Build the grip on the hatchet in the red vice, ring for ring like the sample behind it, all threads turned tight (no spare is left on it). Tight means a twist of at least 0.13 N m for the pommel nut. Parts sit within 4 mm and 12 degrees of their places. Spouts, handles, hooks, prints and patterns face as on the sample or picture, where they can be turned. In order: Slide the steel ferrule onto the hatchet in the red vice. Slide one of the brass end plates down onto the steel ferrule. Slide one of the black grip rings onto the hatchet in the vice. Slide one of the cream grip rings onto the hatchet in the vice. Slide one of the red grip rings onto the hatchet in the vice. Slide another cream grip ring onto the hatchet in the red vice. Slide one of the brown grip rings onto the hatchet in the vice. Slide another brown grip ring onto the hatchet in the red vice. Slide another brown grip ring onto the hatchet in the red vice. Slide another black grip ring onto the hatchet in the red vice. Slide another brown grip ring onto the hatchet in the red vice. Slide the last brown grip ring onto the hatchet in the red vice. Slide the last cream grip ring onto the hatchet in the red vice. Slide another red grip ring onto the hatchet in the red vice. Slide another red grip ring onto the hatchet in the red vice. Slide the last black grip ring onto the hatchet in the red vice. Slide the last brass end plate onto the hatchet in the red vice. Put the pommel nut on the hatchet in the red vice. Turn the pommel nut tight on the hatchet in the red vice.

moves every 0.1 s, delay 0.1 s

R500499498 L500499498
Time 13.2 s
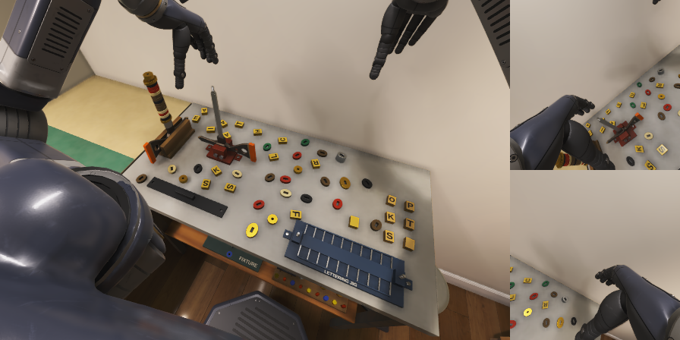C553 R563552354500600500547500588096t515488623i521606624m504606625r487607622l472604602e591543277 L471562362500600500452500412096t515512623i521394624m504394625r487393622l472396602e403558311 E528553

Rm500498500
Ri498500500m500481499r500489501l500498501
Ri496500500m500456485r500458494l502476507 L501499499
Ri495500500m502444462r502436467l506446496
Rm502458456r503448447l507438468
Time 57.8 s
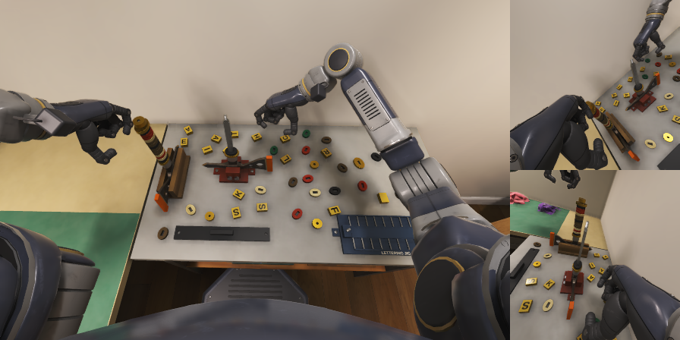C560 R519620347487595472409500541032t516514608i516579609m506544574r490541563l478540558e588599293 L436592315510599497477500403024t516480606i517425608m506457575r490460566l478461560e382587245 E501560

R548484489502512498500l501500501 L549520500e506506534
R549484490502512498500r500500501 L548521501500501499500e509505538
R549484490502512498500r500499501l500499501 L547521502500501499500e513506541
R548484489502512498500 L547521502e517507544
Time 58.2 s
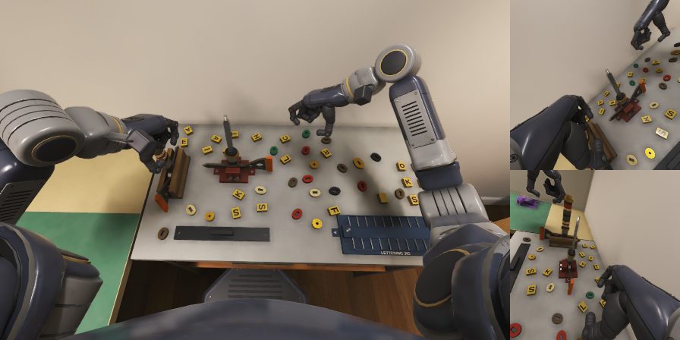C560 R540613343484596478418500557032t516514608i516579609m506544574r490541565l479540559e599602281 L458602315511599497475500403024t516480606i517425608m506457575r490460566l478461560e384590259 E501560

R548484489502512498500 L547521501500501499500e523508544
R548483490502512498500 L547521501e528510542
R548483489501512498500 L547521501501501499500e532510539
R548484489501513497500 L547522501501501499500e535510535
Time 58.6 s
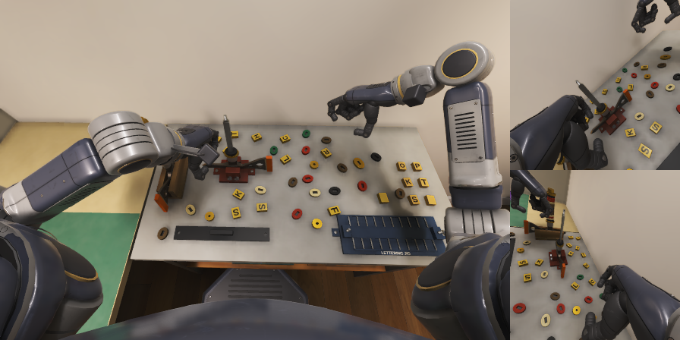C560 R561606339483597485430499572032t516514608i516579609m506544574r490540566l478539560e606602270 L478611316512599496474499404024t516480606i517425608m506457575r490460566l478461560e394593279 E501560

R547484490502513497500 L547522502500501499500e537510531
R547484490502512497500 L547521502500501499500e539510527
R547483489501512498500 L547521501500501499500e540510523
R547483489501512498500 L546522501500501499500e540509519
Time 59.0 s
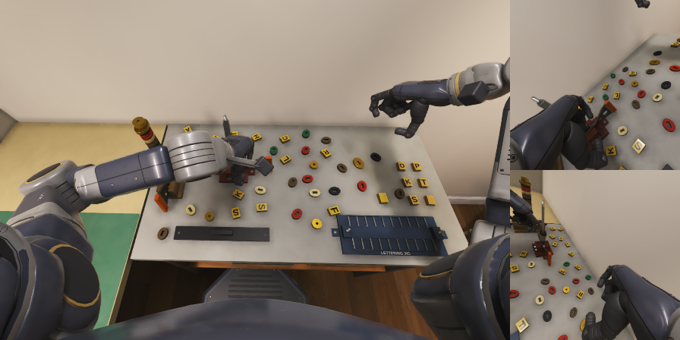C560 R583599335485598491446500584032t516514608i516579609m506544574r490540566l478539560e612600262 L499621317513599496472500404024t516480606i517425608m506457575r490460566l478461560e411597293 E501560

R547484490501512497500 L546522501e540508516
R547484489501512497500 L546521501501501499500e540506513
R547483489501512497500 L546520502501501498500e539505510
R546484490501512497500 L546521502500501498500e539504507
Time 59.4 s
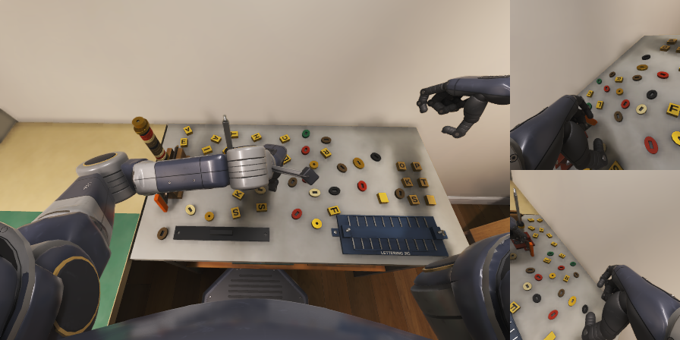C560 R604592330487599495463500593032t516514608i516579609m506544574r490540566l478539560e617595255 L520631318513599495471500404024t516480606i517425608m506457575r490460566l478461560e429600301 E501560

R540486491501511497500 L545524502e538503505
R533487492501509497500 L542526502500501499500e536503502
R528489493500508498500 L536531501500501498500e530506498
R522491494500506498500 L528534501500501498500e522507495
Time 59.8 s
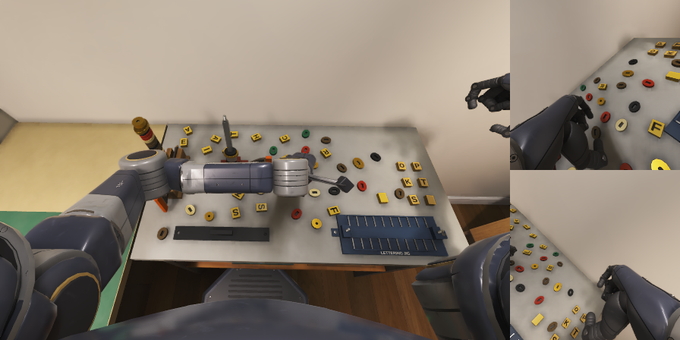C560 R623586327490599498478500598032t516514608i516579609m506544574r490540566l478539560e621589251 L540642319514599495469499405024t516480606i517425608m506457575r490460566l478461560e446602303 E501560

R512494496 L515528501
R503498498500501499500 L504518501
R498499499 L499510500
L499503500
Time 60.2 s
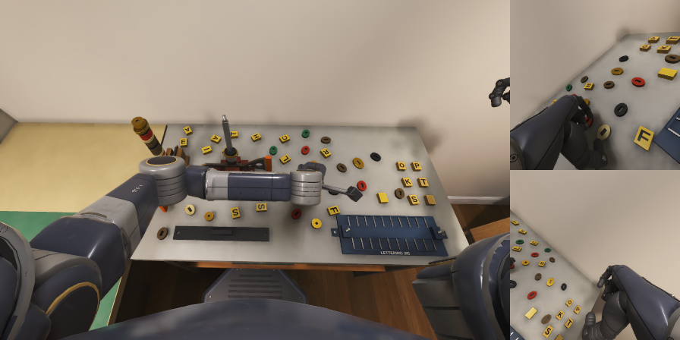C560 R629584325491600498484500599032t516514608i516579609m506544574r490540566l478539560e622586250 L549655319515599494468499405024t516480606i517425608m506457575r490460566l478461560e453605301 E501560

L499500500
hold
hold
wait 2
R497499499 L498499500
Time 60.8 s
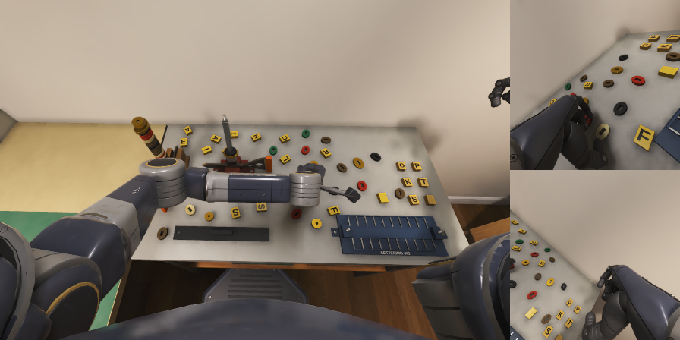C560 R629584325492600498484500599032t516514608i516579609m506544574r490540566l478539560e622586250 L549656319516599494468500405024t516480606i517425608m506457575r490460566l478461560e453605300 E501560

hold
hold
hold
L501506498
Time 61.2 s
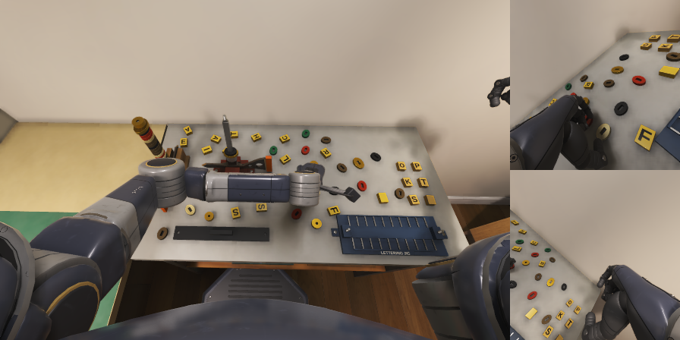C560 R629584325492600498484500599032t516514608i516579609m506544574r490540566l478539560e622587250 L549656319516599494468500405024t516480606i517425608m506457575r490460566l478461560e452605300 E501560

L503513497
L503517497500501500500
L502517498
L501513499e502501498
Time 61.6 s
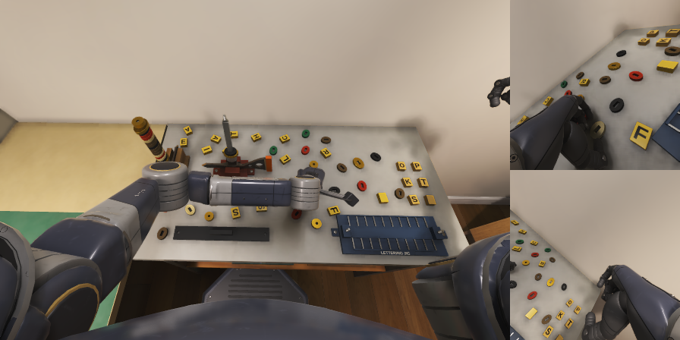C560 R629584325492600498484500599032t516514608i516579609m506544574r490540566l478539560e622587250 L550662319516599494468499405024t516480606i517425608m506457575r490460566l478461560e453607299 E501560

L500508499e501500500
L499503499
hold
hold
Lt500497500i500504500
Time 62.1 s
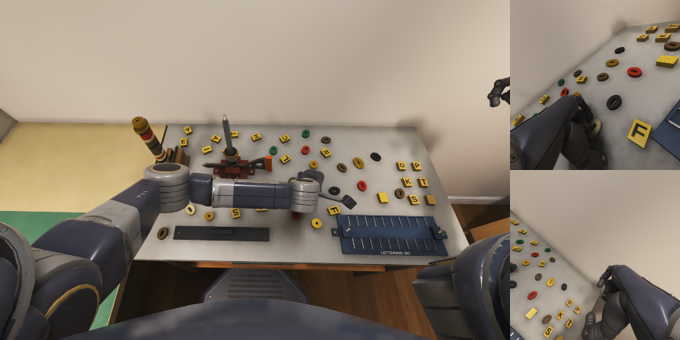C560 R629584325492600498484500599032t516514608i516579609m506544574r490540566l478539560e622587250 L550664319516599494467500405024t516480606i517425607m506457575r490460566l478461560e454607298 E501560

Lt500496500i500505500
hold
Li500504501
Li500504501
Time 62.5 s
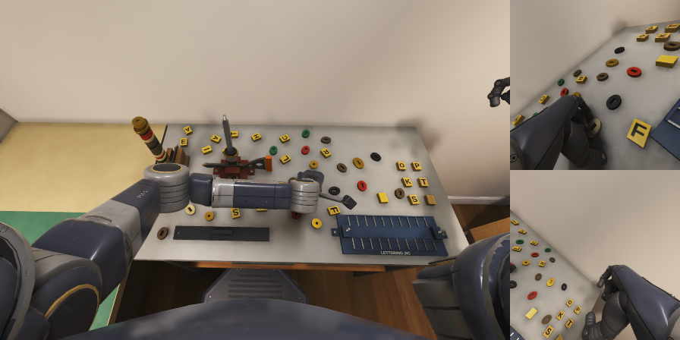C560 R629584325492600498484500599032t516514608i516579609m506544574r490540566l478539560e622587250 L550664319516599494467500405019t516478606i517430607m506457575r490460566l478461560e454607298 E501560

Lt501497501i501505501
Li501505500
Lt501496500i501505500
Lt500501500i500501500
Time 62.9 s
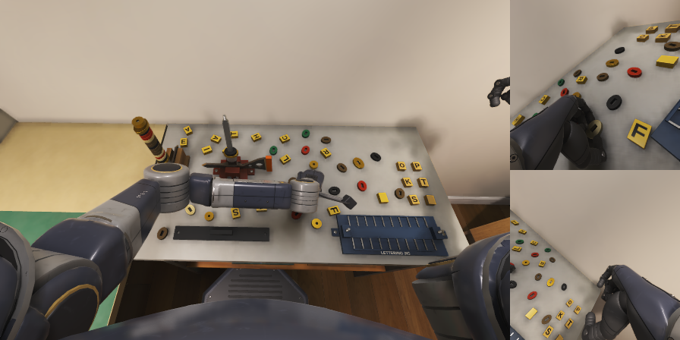C560 R629584325492600498484500599032t516514608i516579609m506544574r490540566l478539560e622587250 L550664319516599494467500405015t517475606i518434608m506457575r490460566l478461560e454607298 E501560

Lt500497499i500504498m500500498r500500499l501500499
Lt500493498i501507497m500500497r500500497l501500497
L499501499t501490497i502509496m500500497
L499500499m500500497r500500497l501500497
L499495500t501490496i502511495m500500497r500500497l501500497
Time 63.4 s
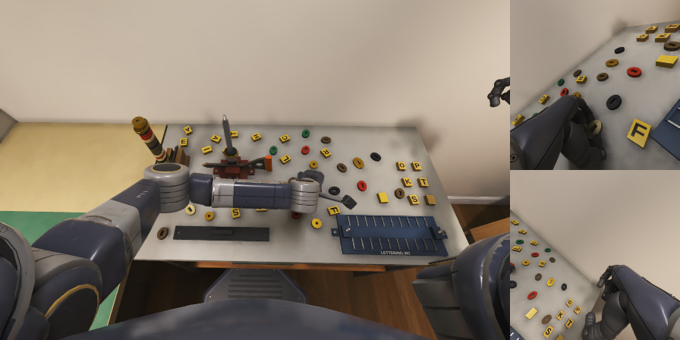C560 R629584325492600498484500599032t516514608i516579609m506544574r490540566l478539560e622587250 L550664319516599494467500405013t517474606i518435608m506457572r490460564l479461557e454607298 E501560

L499487500m500500497
L497476500t500494498i500509497m500500497r500500497l500500498
L493466501t500497499i500506498m500500497r500500497l500500498e494490509
L483460504m500500497l500500498e485488511
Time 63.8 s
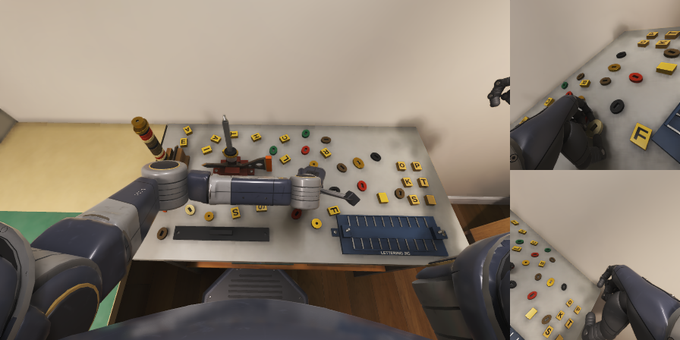C560 R629584325491600498484500599032t516514608i516579609m506544574r490540566l478539560e622587250 L549657319516599494468500405012t517473607i518435608m506456568r490460560l479461555e453606299 E501560

L472459507t500496498i501507497m500500497r500499497l500499498e475488509
L466459509500501500500t500495497i501508496m500500497e470489507
L465460510t500494497i502509496m500499498l500499499e470488506
L464461510t500493497i502510496m500499498r500499499l500499499e470487505
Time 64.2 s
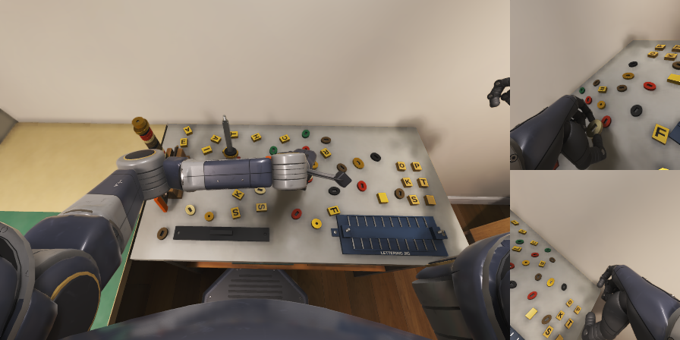C560 R629584325492600498484500599032t516514608i516579609m506544574r490540566l478539560e622587250 L538639322516599494467500406012t517473607i517435608m506456564r490459557l479460552e444601303 E501560

L464460510t500492496i502511495m500499499e471486504
R499499499 L465461510t500491496i502512494r499499499l500499499e472485503
L465461511500501500500r499499499
L464461510
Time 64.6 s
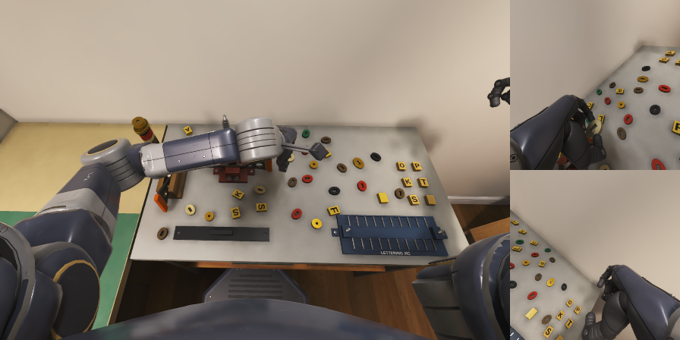C560 R629584325491600498484500599032t516514608i516579609m506544574r490540566l478539560e622587250 L522622327516599495467500406013t517473607i518435608m506455563r490458556l478459551e430595305 E501560

L464461510r500499499
L464461510e476482499
L464461510e476480499
L464462510t500492496i501510495e477481497
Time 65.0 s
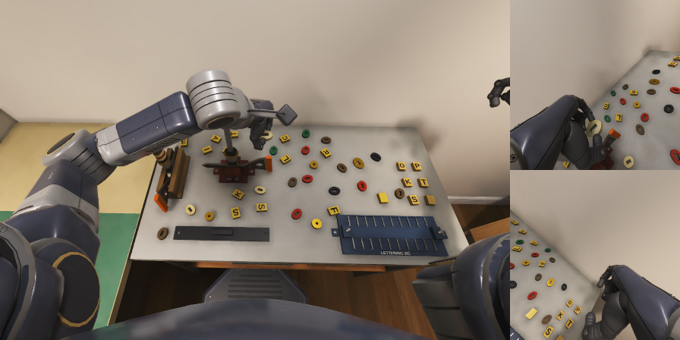C560 R629584325491600498484500599032t516514608i516579609m506544574r490540566l478539560e622587250 L507605332516598495466500406013t517473607i518435608m506455563r490457556l478458551e419589304 E501560

L462465511500501500500t500494497i501509496
L458475512
L456486513t500497498i501507497
L465495510
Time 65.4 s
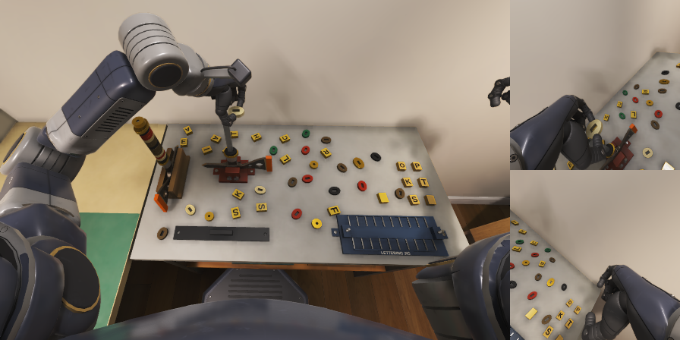C560 R629584325491600498484500599032t516514608i516579609m506544574r490540566l478539560e622587250 L489592338516599495465501406013t517473607i517435608m506455563r490457556l478458551e408583300 E501560

L478500506
L490501502
L496501500
hold
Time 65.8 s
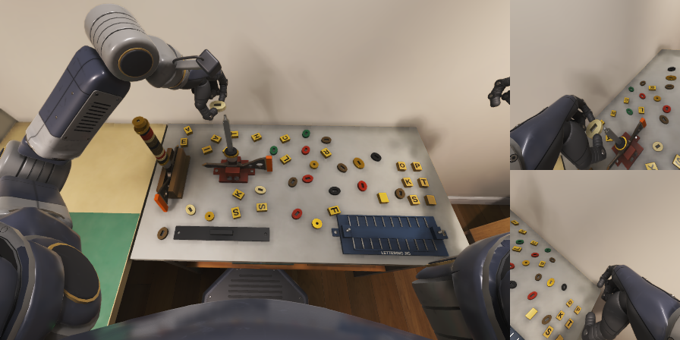C560 R629584325492600498484500599032t516514608i516579609m506544574r490540566l478539560e622587250 L481591341516598494465500406013t517473607i517435608m506455563r490457556l478458551e402584295 E501560

hold
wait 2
L504502498500502500500e500498501
L508504497500504500500
L508505497500503500500
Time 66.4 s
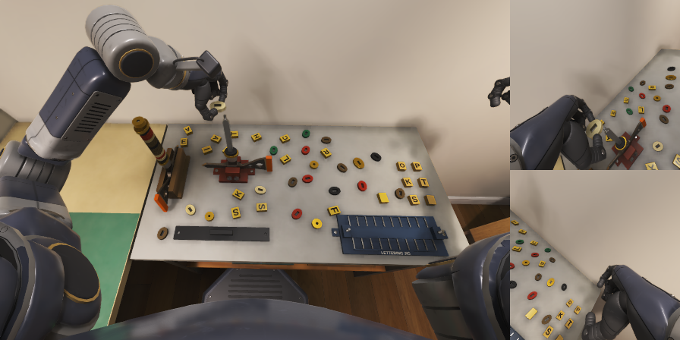C560 R629584325492600498484500599032t516514608i516579609m506544574r490540566l478539560e622587250 L482592340516599494464500407013t517473607i517435608m506455563r490457556l478458551e402584295 E501560

L506505497500502500500
L503505498500502500500
L500506498
L499507499
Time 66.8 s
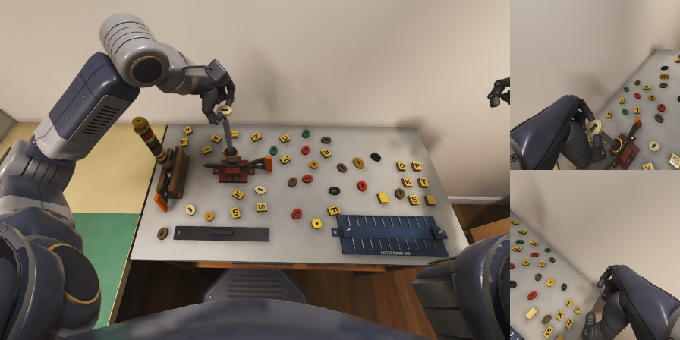C560 R629584325492600498484500599032t516514608i516579609m506544574r490540566l478539560e622587250 L485594340516599493460500408013t517473607i517435608m506455563r490457556l478458551e403585295 E501560

L499508499
L499510499
L499510499
L499510499499500497500
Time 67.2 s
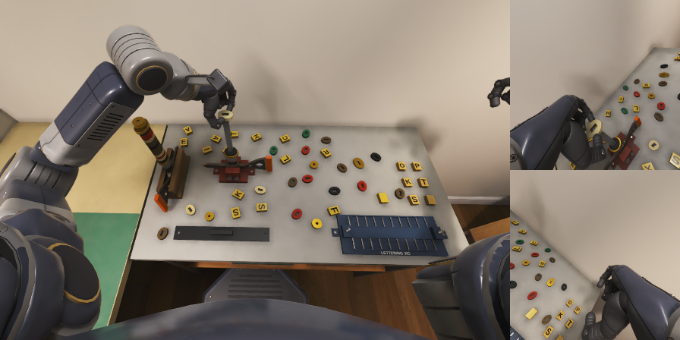C560 R629584325492600498484500599032t516514608i516579609m506544574r490540566l478539560e622587250 L485598340516599493460500408013t517473607i517435608m506455563r490457556l478458551e403588294 E501560

L498512499498500494500
L497519499496500491500t498496498i501507497
L498525500494500488500t498497499i501506498
L498529500495500489500e501527472
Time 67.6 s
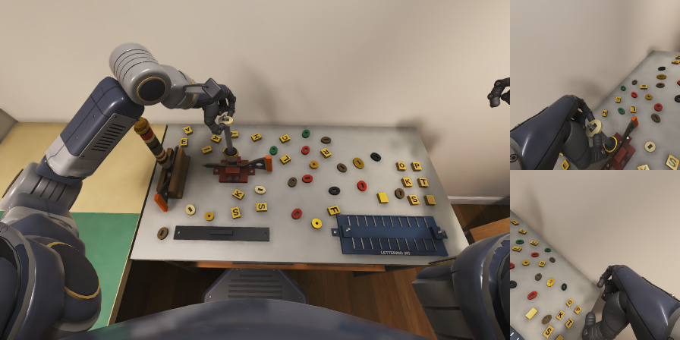C560 R629584325491600498484500599032t516514608i516579609m506544574r490540566l478539560e622587250 L485604340524597490460500408012t517473606i517435608m506455563r490457556l478458551e403595288 E501560

L498532500497500492500e502525473
L499536500499500495500e506523475
L499538500
L499534499500500500500
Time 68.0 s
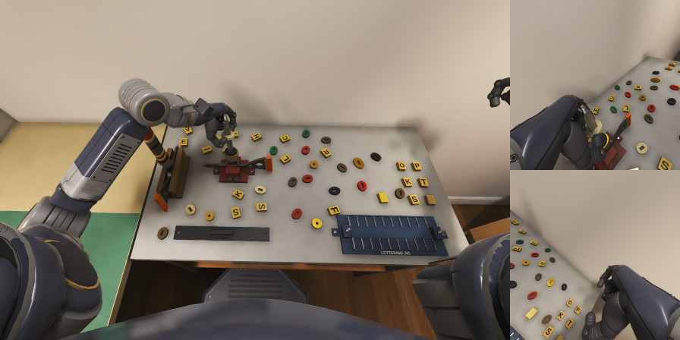C560 R629584325492600498484500599032t516514608i516579609m506544574r490540566l478539560e622587250 L485619340536592484460500408013t517473607i517435608m506455563r490457556l478458551e404607276 E501560

L499528499
L499519500
L499511500
L499505499i502507497
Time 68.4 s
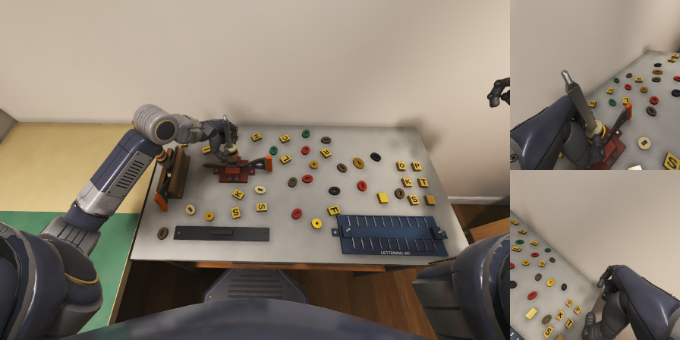C560 R629584326492600498484500599032t516514608i516579609m506544574r490540566l478539560e622587250 L485631340536592484460500408013t516473607i517435608m506455563r490457556l478458551e407613269 E501560

Lt500495497i502508497
Lt500496498i501507497
Lt500495498i501508497
R498499499t500504499i500496499 Lt500496498i501506497
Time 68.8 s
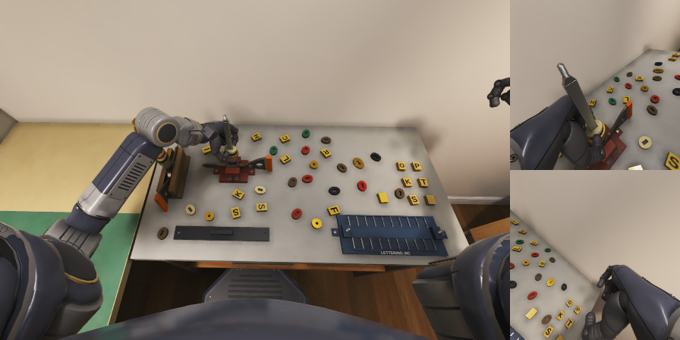C560 R629584326492600498484500599032t516514608i516579609m506544574r490540566l478539560e622587250 L485632340536592485460500408013t517473607i518435608m506455563r490457556l478458551e408614268 E501560

R491500500t501505499 L498500500t500499499i501502499
R481500501t500504499i500499500 L496500501t500501500i500499500
R466500502500499500500t500504499i500497499m500500499e499503497 L488499505t500502500i500498500
R454501503500498500500t500501499i500499499m499500500e501500494 L478496508t499504501i500497500
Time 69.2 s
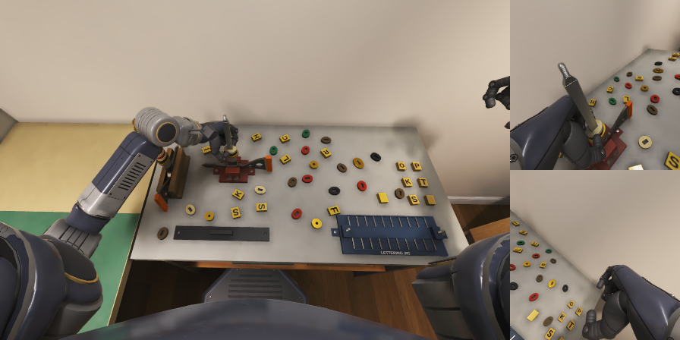C560 R625584326492600499484500599026t516518607i516575608m506544574r490540566l478539560e621588251 L485632340536592484460500409014t517474607i518434608m506455563r490457556l478458551e407613268 E501560

R448502503500497500500t500502499i500496498m500500499e498504501 L468486510501499501500t499505501i500496500
R445502503501497500500t501505499i501494498m500500497r500500497l501501498e495507509 L462476510501498503500t499507500i499492500m500501505r500500503l500502504
R445502503500497500500t500499500i500500501m500500501r500500501l501500500 L463466505501497503500t499504499i498493500m500502507r500501503l500501503
R447503503500498500500r500500501 L467459498501498503500t500502499m500502508r500502507l501502506e479477504
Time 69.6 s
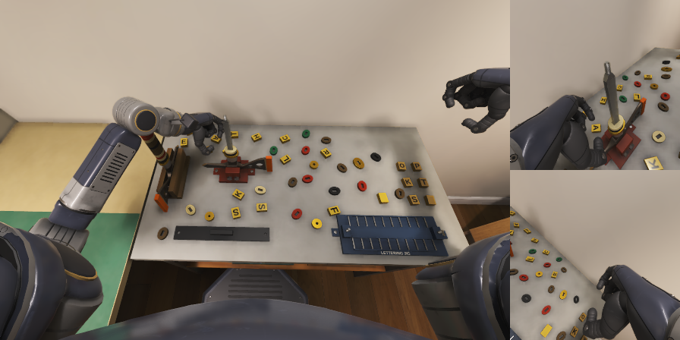C560 R604585328492600499480500598022t516521606i517572606m506544573r490540565l478539559e621590251 L472627344534593486461500408022t516479608i518429608m506456564r490457556l478459551e402609268 E501560

R448508503500498500500t500497501m500500502l500500501 L470455494501498504500m500500506r500501503l501501504e478475505
R449514503500497500500 L471455493501497504500m500499504l500500503e480475505
R453522503500497500500 L470456493501497504500m500499503r500500502l500500502e482474503
R459530502500497500500 L468457494502497504500e483474501
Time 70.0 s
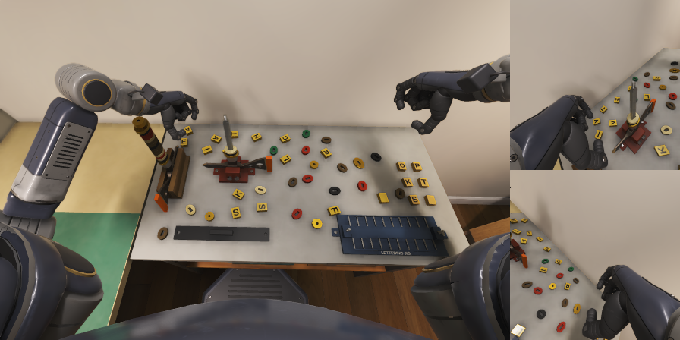C560 R580589330493600498477500597024t516520606i516574608m506544574r490540566l479539559e618592258 L458608343529595489465500406025t516481607i516425608m506457573r490459561l478461557e394599270 E501560

R466539501501497500500 L464462493502497504500e484476496
R472544501501497500500 L460467492501498504500r500500502l501500501e485479492
R477547501500497500500 L455474491501498504500r500500502l501500501e486483486
R479548501500498500500e471534484 L451481490501497504500
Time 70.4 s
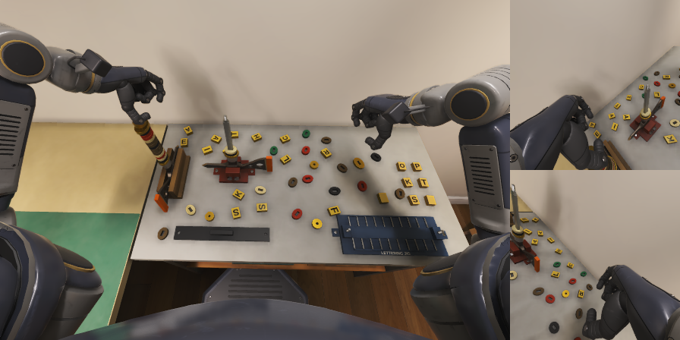C560 R565606331493600498472500596024t516520607i516574608m506544574r490540566l479539559e611603257 L442591341524597493469500405026t516481607i516425608m506456574r490459564l478461559e386589268 E501560

R480549501501498500500e469533482 L449488490500497504500r500500501
R480549500501497500500e471527480 L448494490501497504500r500501501
R481549500500497500500e473522480 L448497490501497504500
R483549501500498500500e473518480 L448497490501497504500
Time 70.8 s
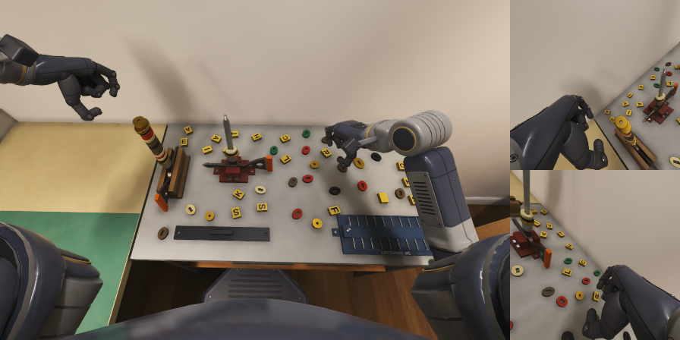C560 R556627332493600498468500595024t516520607i516574608m506544574r490540566l479539559e598617249 L420585337518598495474500404026t516481607i516425608m506456574r490459565l479461559e382585259 E501560

R486549500501498500500e474516480 L448497490501498504500
R490546500501498500500e478512482 L449497490501498504500
R495535500500498500500 L450497490500497504500
R499522499 L453496490500497504500
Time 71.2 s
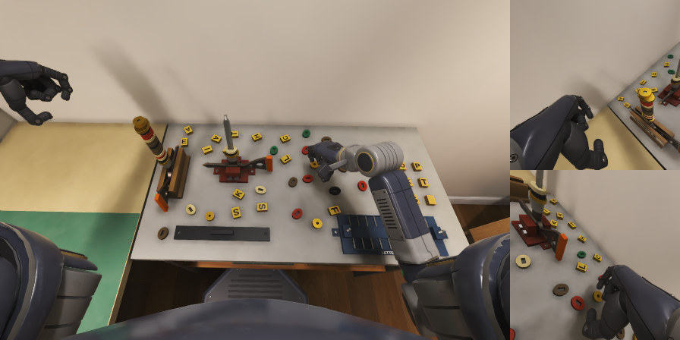C560 R549649333493600498465500594024t516520607i516574608m506544574r490540566l479539559e587624241 L396584333513599497477500403026t516481607i516425608m506456574r490460566l479461559e380583251 E501560

R500511499 L465497493501498503500
R500504499 L478498495501499502500
L490498497
L498499498
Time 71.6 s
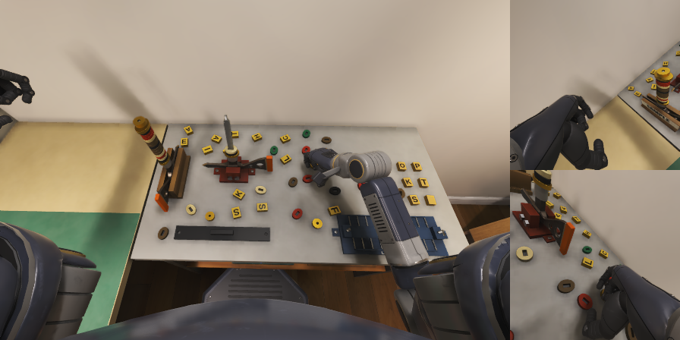C560 R548655333493600497464500593024t516520607i516574608m506544574r490540566l479539560e585625239 L380584330509600499480500402026t516481607i516425608m506456574r490460566l479461559e379581248 E501560

hold
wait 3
R502500499 L502499499
R503500499 L503499499
R503500499 L503499499
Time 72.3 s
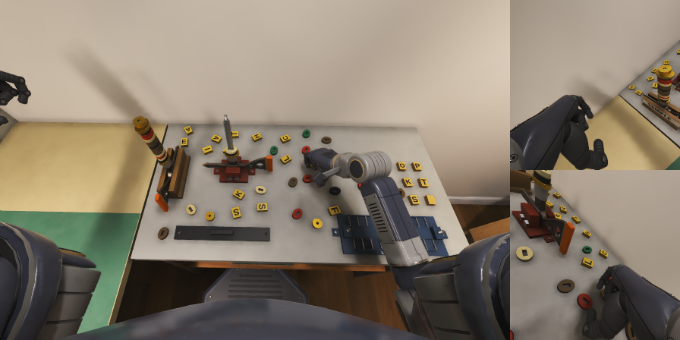C560 R549655333493600497464500593024t516520607i516574608m506544574r490540566l479539560e585625239 L379584330509600499480500402026t516481607i516425608m506456574r490460566l479461559e379581248 E501560

hold
hold
R499505498
R498510498
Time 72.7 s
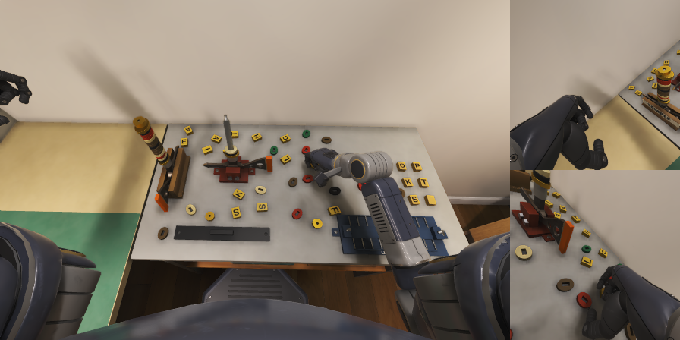C560 R549655333493600497464500593024t516520607i516574608m506544574r490540566l479539559e585625239 L379584330509600498480500402026t516481607i516425608m506456574r490460566l479461559e379581248 E501560

R497515497
R498517497
R499515498
R500510499
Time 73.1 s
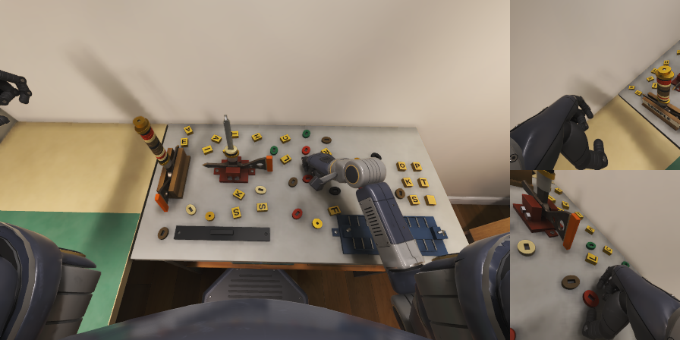C560 R548662332493600497464500593024t516520607i516574608m506544574r490540566l479539559e583625236 L379584330509600498480500402026t516481607i516425608m506456574r490460566l479461559e379581248 E501560

R501505499
hold
Ri500501500
hold
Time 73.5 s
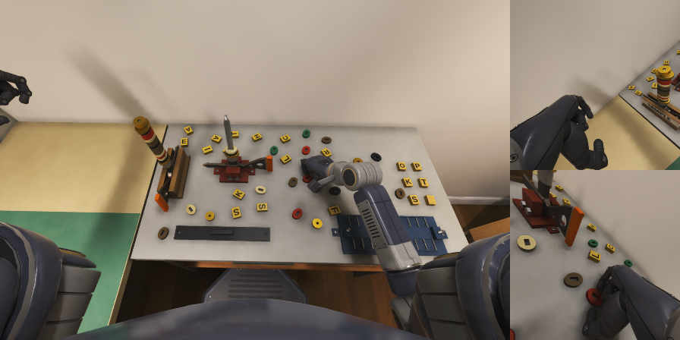C560 R548664332493600498464500593024t516520606i517574607m506544574r490540566l479539559e583626236 L379584330509600499480500402026t516481607i516425608m506456574r490460566l479461559e379581248 E501560

Rt500504500i500496500
hold
Ri500495500
Rt501504500i501495500
hold
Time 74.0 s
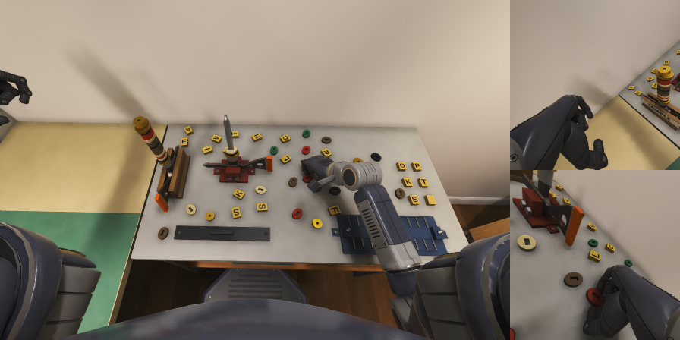C560 R548664332493600497464500593019t516523606i517569607m506544574r490540566l479539559e583626236 L379584330509600499480500402026t516481607i516425608m506456574r490460566l479461559e379581248 E501560

Ri501496500
Rt500503500i500496500
Ri500496500
Rt499500500i500499500
Rt500504498i500496498m500500498r500500498l500500499
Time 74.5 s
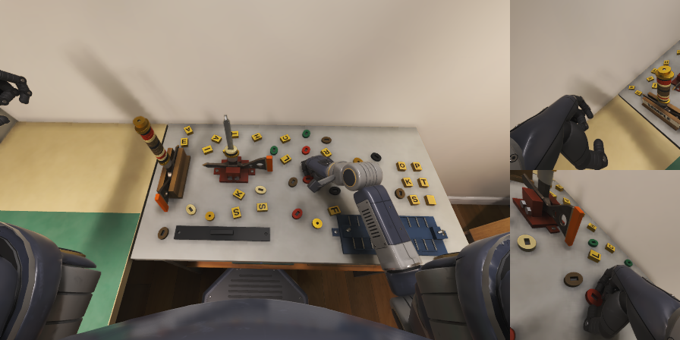C560 R548664332493600497464500593013t517526606i518565607m506544574r490540566l479539559e583626236 L379584330509600499480500402026t516481607i516425608m506456574r490460566l479461559e379581248 E501560

Rt501508497i501493496m500500497r500500497l501500497
Rt501509497i502491496m500500497
R501499499t501509497i502490496m500500497r500500497l501501497
R501494499m500500497r500500497l501500498
